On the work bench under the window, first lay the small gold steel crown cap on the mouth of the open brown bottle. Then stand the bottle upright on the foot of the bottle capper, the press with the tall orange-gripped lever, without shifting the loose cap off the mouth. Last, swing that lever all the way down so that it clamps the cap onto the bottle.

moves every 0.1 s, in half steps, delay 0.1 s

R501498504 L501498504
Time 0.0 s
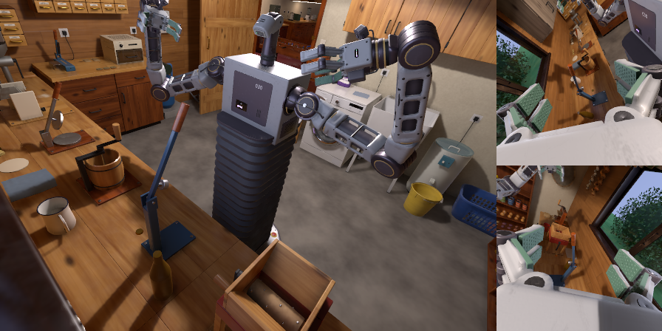C536 R429546506544519412415476453112e401631584 L547541415418543537554541573112e636603421

R501500504 L501500504
R500506503e500510500 L502506503e501506502
R501516502e499520498 L501516502e501516502
R502528503e497530500 L500526503e501526502
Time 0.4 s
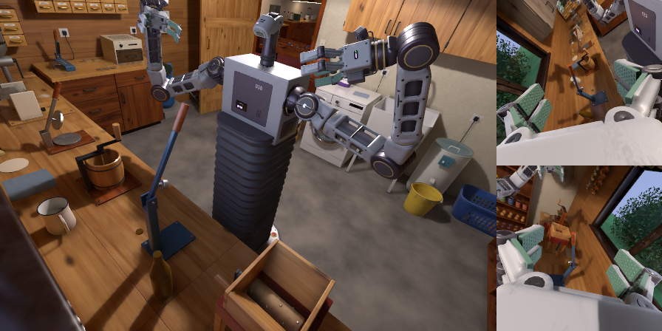C536 R428547506543519412415476453112e401632584 L547542415418543537554541573112e636604421

R502534503e498536501 L501534504e503534500
R501542504e500544500 L502542503e500544500
R501548504e504552499 L502548503e497552500
R500548503e504552499 L501548504e497550500
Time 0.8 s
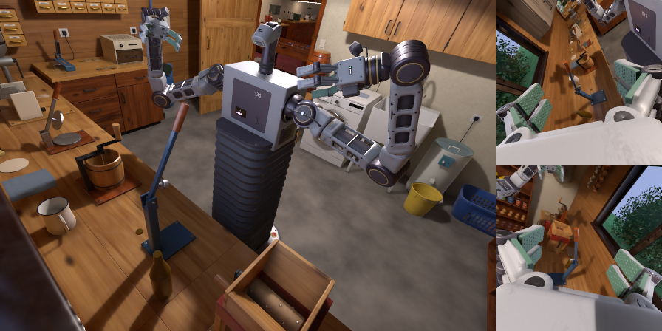C536 R429556507543519412415476453112e401640584 L547551415418543537554541573112e636612421

R501540502e502542499 L500540503e500540500
R502534503e498536501 L500534503e503532500
R502536503e498538501 L502534503e503534500
R501540504e500542500 L502538503e500538500
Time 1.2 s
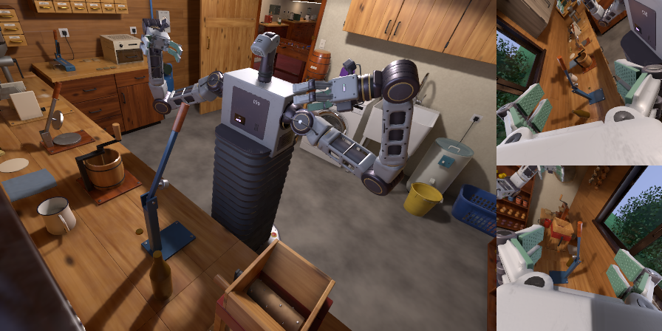C536 R429566506543519412415476453112e401650584 L547561415418543537554541573112e635622421

R500538503e499540498 L501538504e501538502
R500538503e500540500 L500538503e501538502
R500538503e500540500 L500536503e500536500
R502536503e500538500 L502536503e500536500
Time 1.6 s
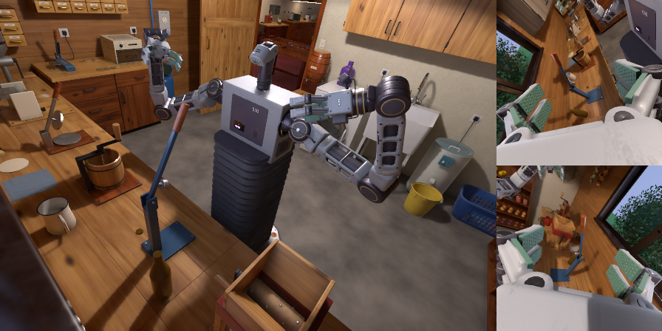C536 R428575506543519412415476453112e402659584 L547570415418543537554541573112e635631421

R502534503e499536498 L502534503e501534502
R502534503e498536501 L501534504e501534502
R500538503e500540500 L501536504e500538500
R500536503e500540500 L500536503e500536500
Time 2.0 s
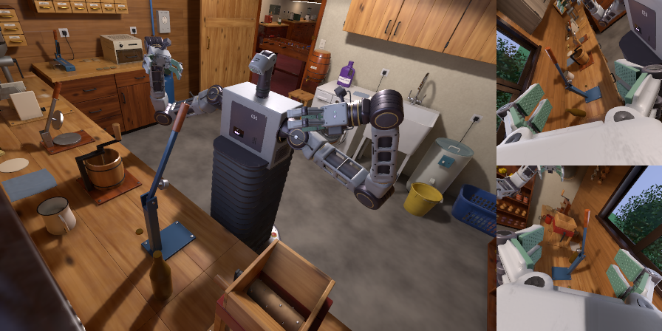C536 R429583506543519412415476453112e401668584 L547578415418543537554541573112e635640421

R500534503e500536500 L501534502e503534500
R502534503e500538500 L502534503e501534502
R502534503e500536500 L501534504e500534500
R501534504e500536500 L500534503e500534500
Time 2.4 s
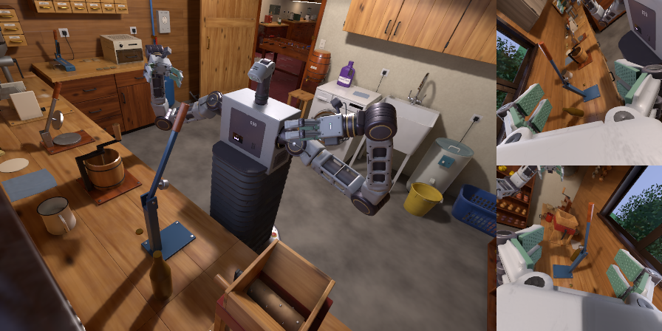C536 R429591506544519412415476453112e402676584 L547586415418543537554541573112e635648421

R500534503e500536500 L501534502e501534502
R500534503e499536498 L501532502e501532502
R501534502e499536498 L501534504e500534500
R502534503e498538501 L501534504e500536500
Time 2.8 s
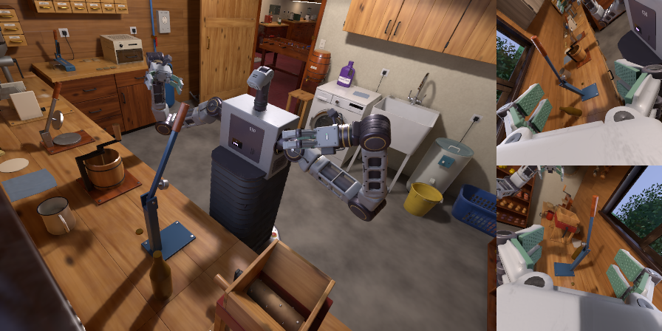C536 R428599506543519412415476453112e401684584 L547594415418543537554541573112e635656421

R502534503e498538501 L501534502e501534502
R500532503e497534500 L501530502e504530502
R500524503e494526502 L501524504e505522503
R501514504e496516501 L501514504e504512502
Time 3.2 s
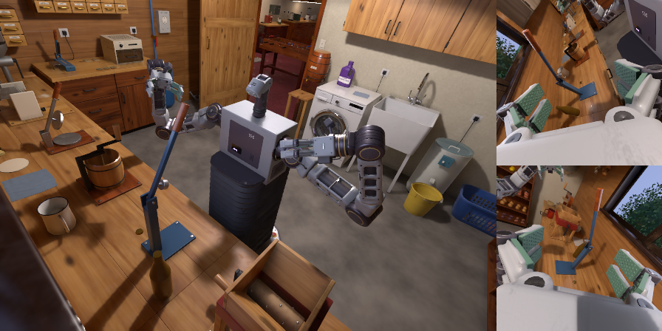C536 R428607506544519412415476453112e401692584 L547602415418543537554541573112e636663421

R501504504
hold
hold
hold
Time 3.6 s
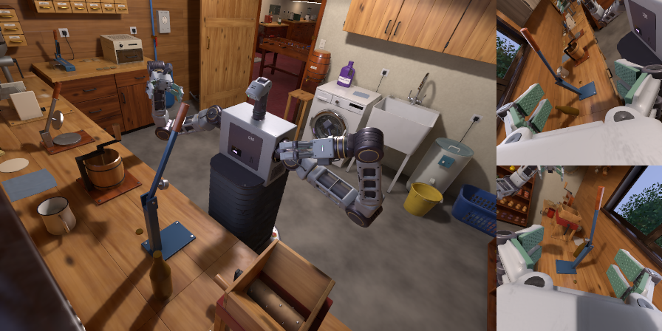C536 R429608507544519412415476453112e400693584 L547603415418543537554541573112e636665421

hold
L484530500502494499497
L465564497503490498493
L452584494505486496500
L450588491506484495496
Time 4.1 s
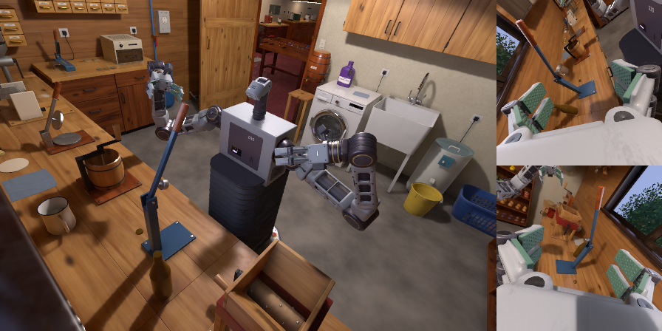C536 R429608507543519412415476453112e401693584 L543610415417544534552539576105e634672421

L448590492505484493500
L449592494505484493496
L449592494505484496500e494556525
L448592492505484496497
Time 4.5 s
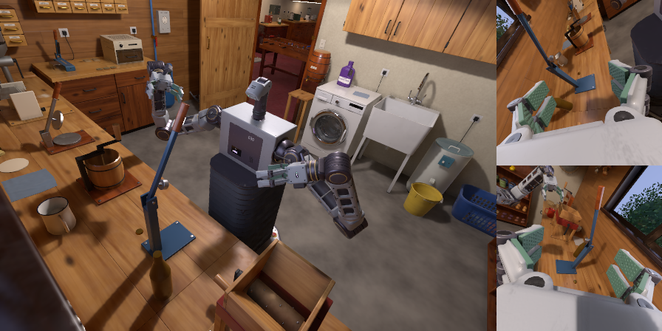C536 R428608507544519412415476453112e400693584 L531630412415546526544533583096e630687423

R501498502 L448592492505484493500
L448590492505484493496
L447590494506484495500
L445590495506482495496
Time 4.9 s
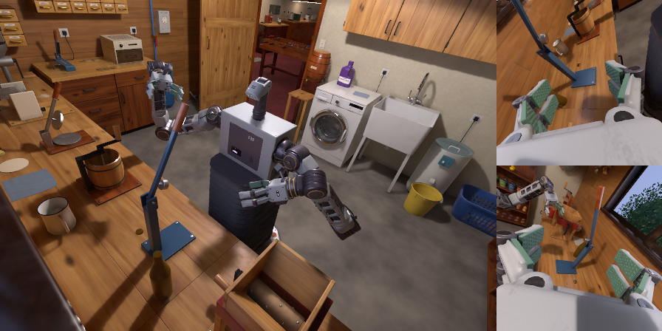C536 R428608507544519412415476453112e400693584 L519651410414548518535528589089e630697429

L440588499505482493500
L437584504505482493496
L433576509506480495500
L429570513508480494496
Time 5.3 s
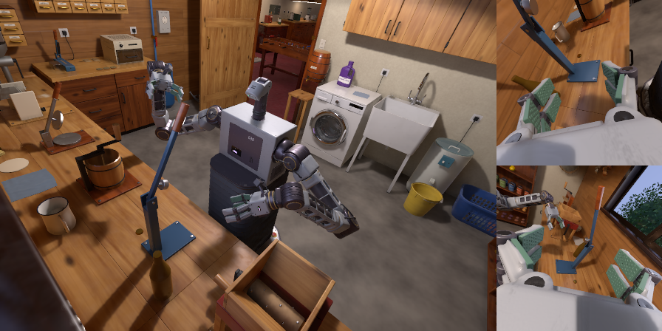C536 R428608507543519412415476453112e400693584 L506670409415551510524523594081e632699433

L432558518505482493500
L438546518503484495500e467498468
L439538520505484496497e434550478
L433534525506482495500e414566478
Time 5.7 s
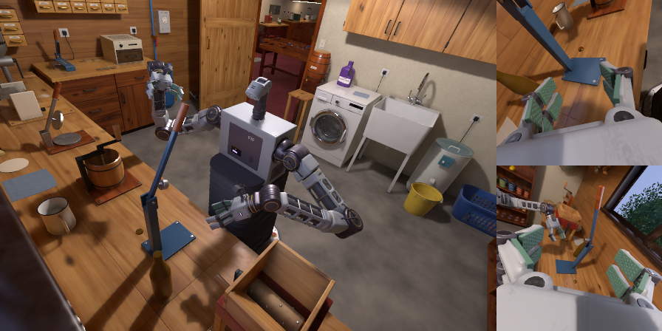C536 R428608507543519412415476453112e400693584 L491684412416555501512518598077e629695427

L430532527506482495497e410554477
L422528533508482494500e397548476
L415526541508480494497e381550482
L409522546507478492500e366548488
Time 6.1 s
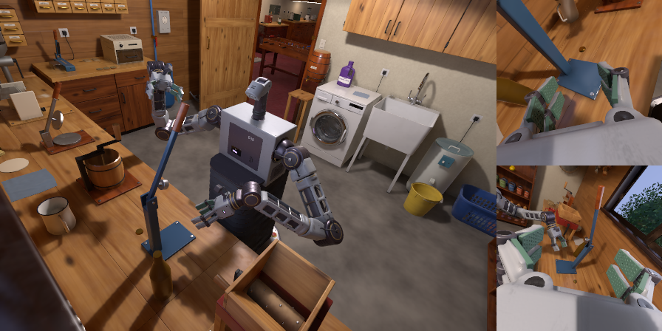C536 R428608507543519412415476453112e400693584 L475692418419558493500512599070e610707422

L406520549507478492497
L403518546508478494500
L404518540508478494496
L401518527507480492500
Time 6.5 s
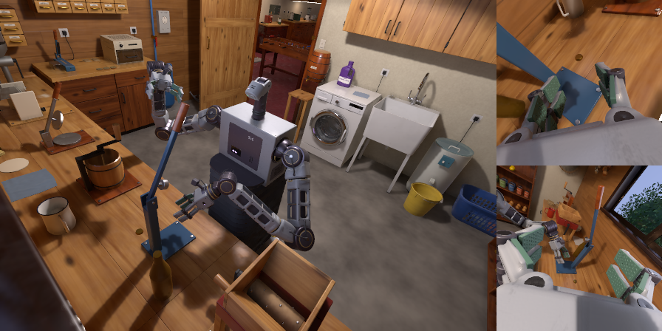C536 R428608507543519412415476453112e400693584 L454697428424563483484507598064e581716422

L399518514507480492500
L398520496508480494500e395478506
L398522481506482495500e411458491
L408520463505486496500e429444477
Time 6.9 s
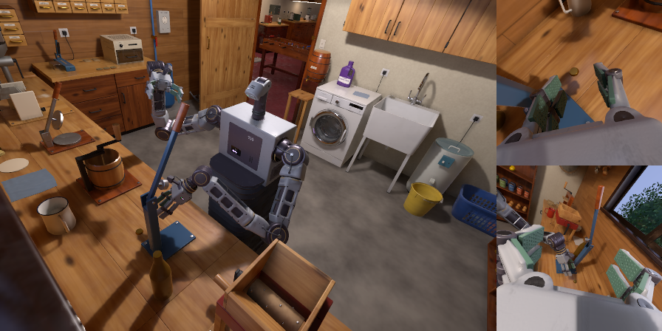C536 R428608507543519412415477453112e400693584 L431702431430568476469502595060e555715425

L419518455503488498500e440446481
L434512452503492498500e454450483
L451508457502494499500e466460489
L472504468502496499500e478476495
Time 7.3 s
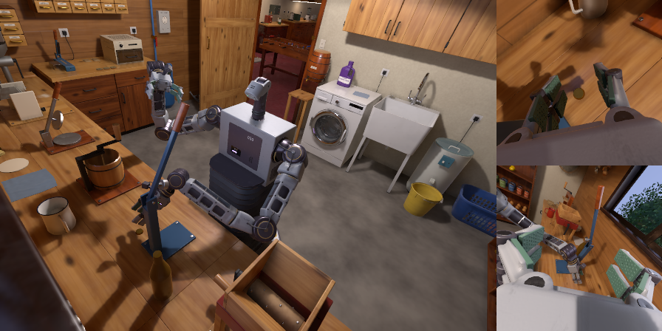C536 R428608507543519412415477453112e400693584 L413706423435570472461500592060e541704421

L492500483
hold
hold
hold
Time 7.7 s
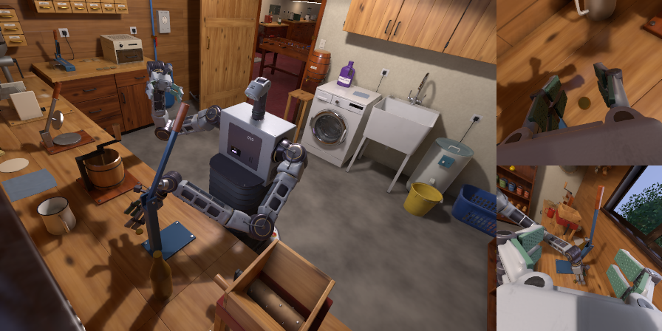C536 R428608507544519412415476453112e400693584 L409707419436571471459500591060e539701420

hold
hold
L504494499
hold
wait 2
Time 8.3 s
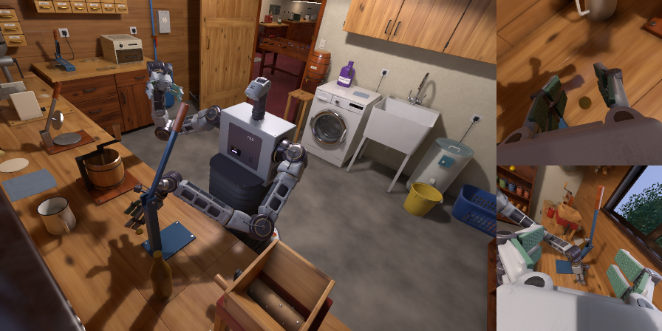C536 R428608507544519412415476453112e400693584 L409706419436571471459500591060e539701420

L510516497500500500497
L518536496500500500490
L518542496
L512536499498500501496
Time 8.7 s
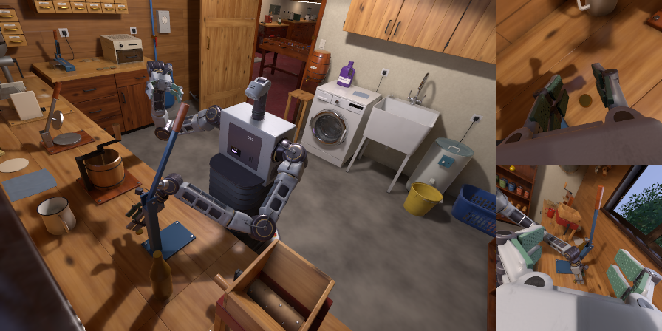C536 R428608507544519412415476453112e400693584 L410710418436571471459500591050e541703420

L506530498
L504524499
L503510500
hold
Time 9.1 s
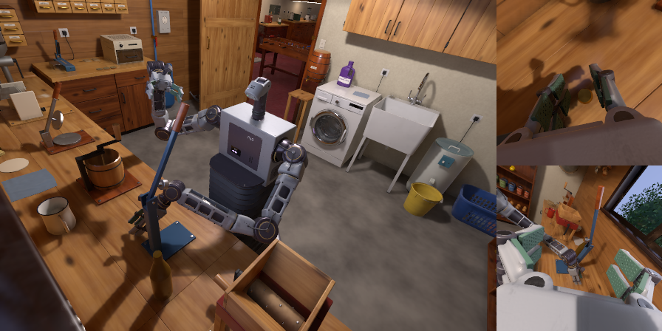C536 R428608507544519412415476453112e400693584 L412718418435571471459501591046e544706421

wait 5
L503498500
L501500502
L501504502
L501504502
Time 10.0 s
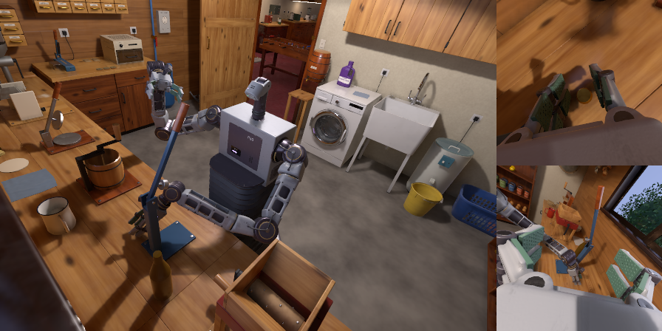C536 R428608507544519412415476453112e400693584 L411719418435571471459501591046e544706421

L503504500
L503504500
L503504500
L503504500
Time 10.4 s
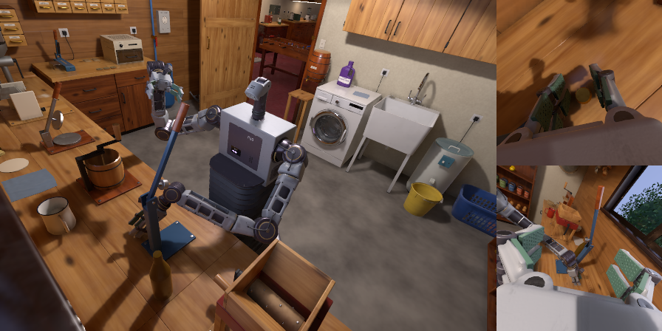C536 R428608507544519412415476453112e400693584 L411720418435570471459501591046e545707421

L503496500
hold
hold
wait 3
L503496500500500500496
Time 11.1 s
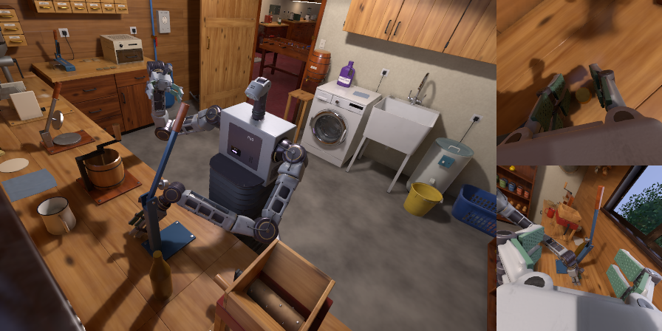C536 R428608507544519412415476453112e400693584 L411720418435571471459501591045e545707421

L503494500500500500480
hold
hold
hold
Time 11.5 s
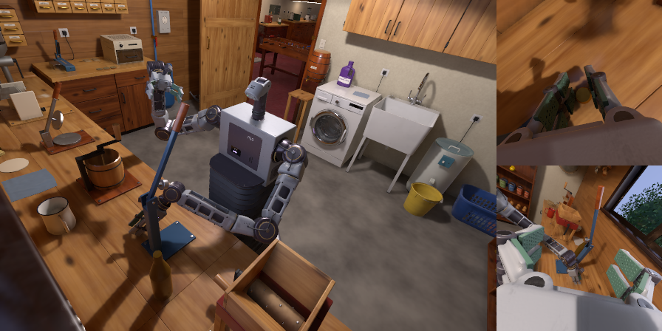C536 R428608507544519412415476453112e400693584 L411719418436571471459501591029e545707421

L503492500
L506472501501500502495
L516448500
L545438505500498500500
L573440511
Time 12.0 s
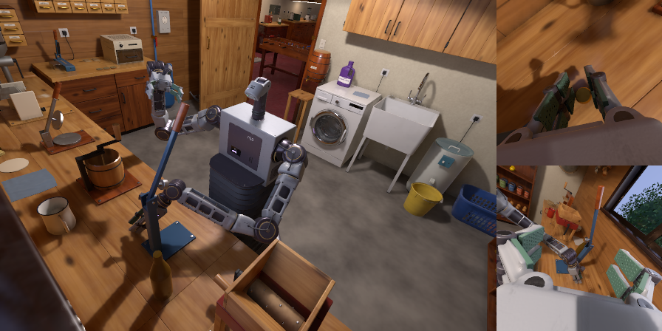C536 R428608507544519412415477453112e400693584 L413714418435570471459500591029e545705420

L591448512500496500500
L598456512
L599456506500496497500
L596452499500496497500
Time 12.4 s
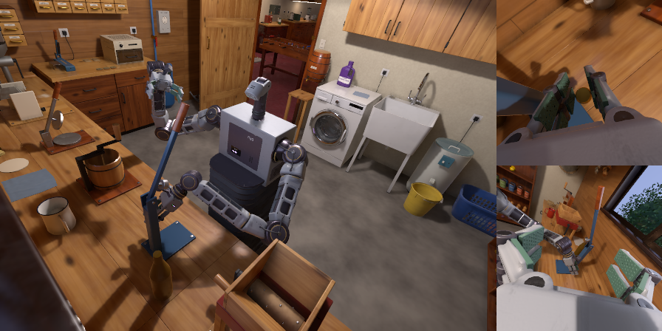C536 R428608507544519412415476453112e400693584 L431703421435570470457500590029e556705415

L591444487500496497500
L587440475502496499500
L579436461502494499500
L570434450500494500500
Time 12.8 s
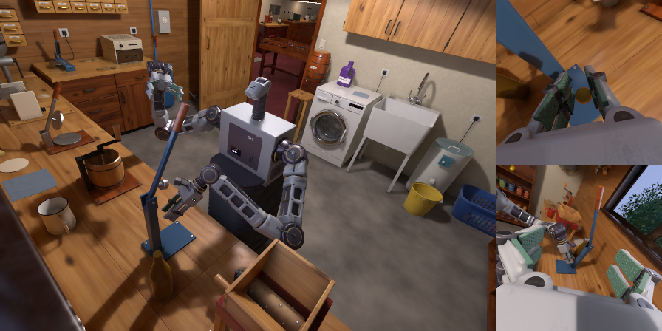C536 R428608507544519412415476453112e400694584 L450691419437570468455500589029e569701411

L559434439499494498500
L548436429499494498500
L535438419500494500500e519474488
L523444410500494500500
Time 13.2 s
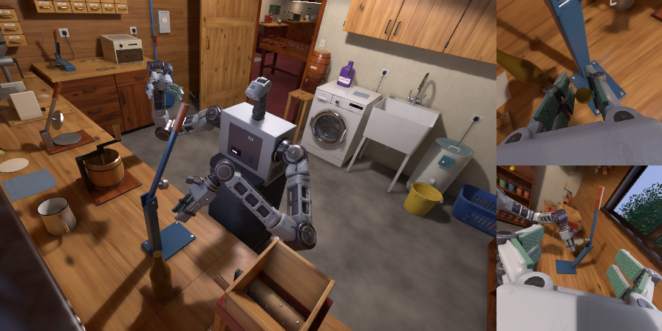C536 R428608507544519412415476453112e400694584 L463678406438571465451500587029e578695407

L510452406
L502458402500496500500
L496458401
L493460404498496501500
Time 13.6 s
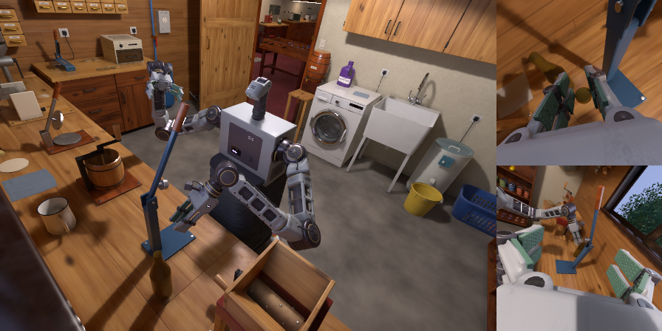C536 R428608507544519412415476453112e401694584 L465667386440571464448500586029e579689404

L492464409
L494468418
L496474434498498501500
L498480453
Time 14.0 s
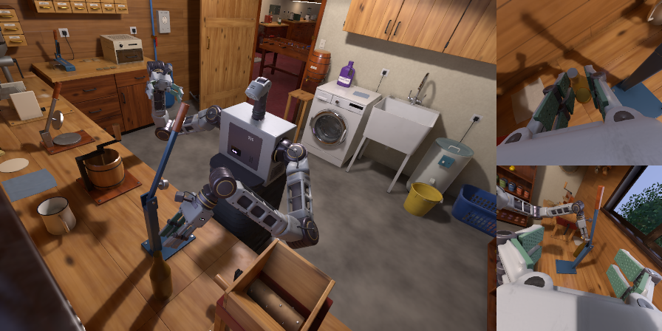C536 R428608507543519412415476453112e401694584 L464660366440571463447500585029e575683402

L499488476
L501494494498498501500
hold
hold
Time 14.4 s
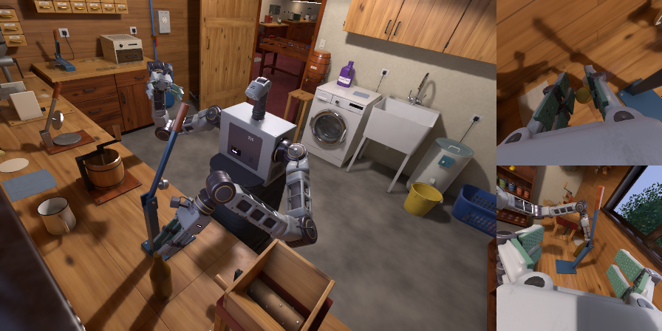C536 R428608507543519412415476453112e401694584 L463657359440571462446500584029e573680401

L503498500
hold
L494498499
L479500496
L467506493
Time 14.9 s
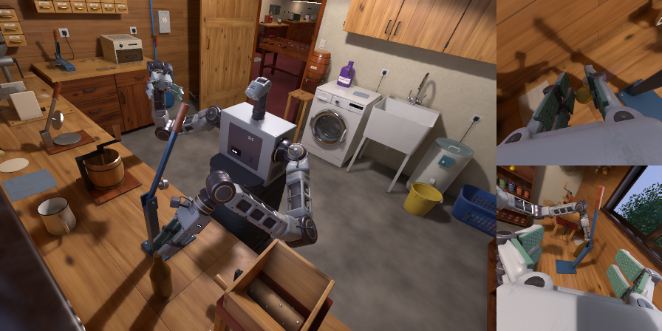C536 R428608507544519412415476453112e401694584 L463657359440571462446500584029e573680401

L465508494
L472510497
L482512499
L492510499
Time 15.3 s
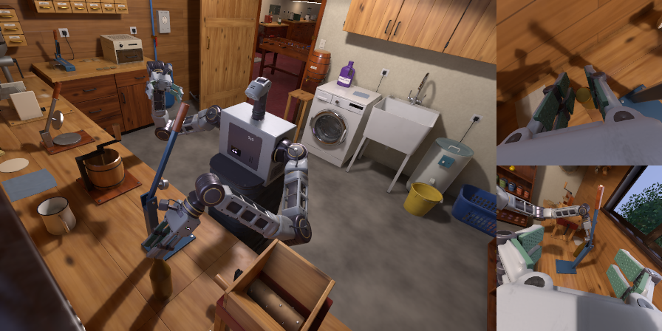C536 R428608507544519412415477453112e401693584 L455660357441571462446500584029e567680401

L499506498
L503504500
L503504500
L503504500
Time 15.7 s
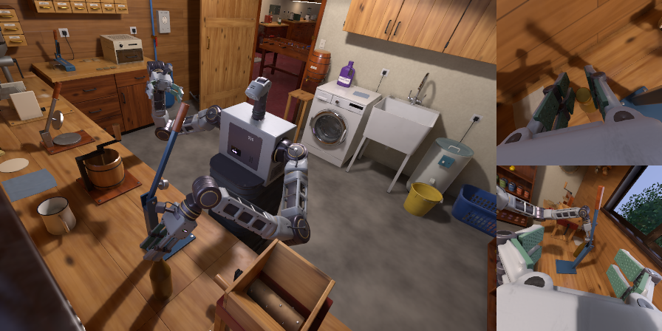C536 R428608507544519412415476453112e401693584 L454662357440571462446500584029e567681402

hold
hold
L503498500500500500500
hold
hold
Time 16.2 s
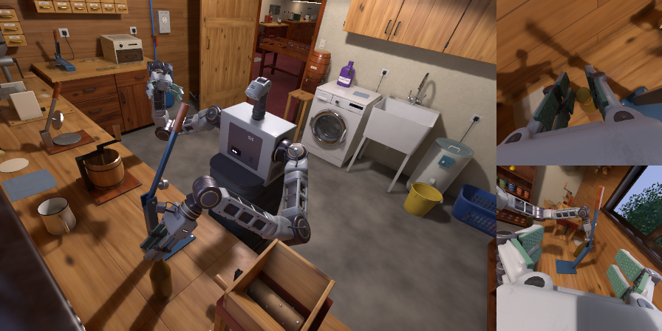C536 R428608507544519412415476453112e401694584 L454662357440570462446500584029e567681402

hold
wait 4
L503496500500500500523
hold
hold
